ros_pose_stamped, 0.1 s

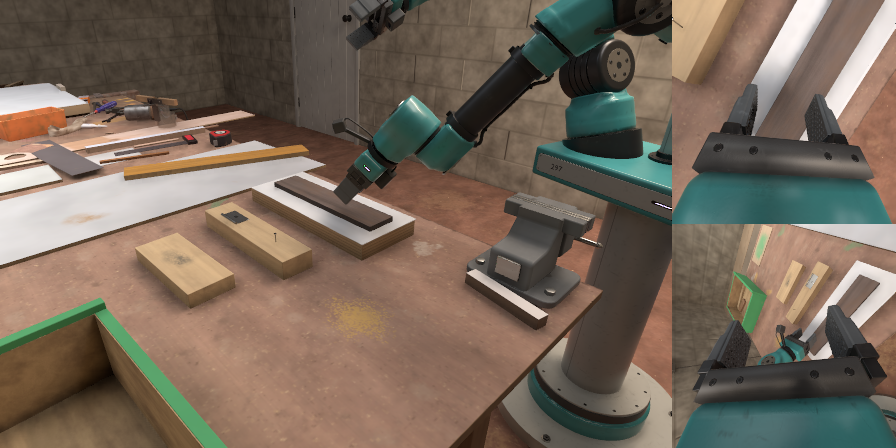R 644 -351 409, 88 0 -48, -32 -73 -60, 94. L 739 -206 110, 39 -49 -78, -80 -60 -2, 60. Camera 1158 551 471, -40 -79 -46, -89 46 -1
right_pose: {position: {x: 0.6438, y: -0.3514, z: 0.4092}, orientation: {x: -0.799, y: 0.316, z: -0.475, w: 0.190}}
right_gripper: {position: 0.0940}
left_pose: {position: {x: 0.7390, y: -0.2059, z: 0.1100}, orientation: {x: 0.843, y: -0.422, z: 0.303, w: 0.140}}
left_gripper: {position: 0.0600}

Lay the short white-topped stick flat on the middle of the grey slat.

right_pose: {position: {x: 0.6438, y: -0.3657, z: 0.4228}, orientation: {x: -0.792, y: 0.318, z: -0.485, w: 0.192}}
left_pose: {position: {x: 0.7346, y: -0.1832, z: 0.1109}, orientation: {x: 0.890, y: -0.326, z: 0.298, w: 0.112}}
left_gripper: {position: 0.0465}
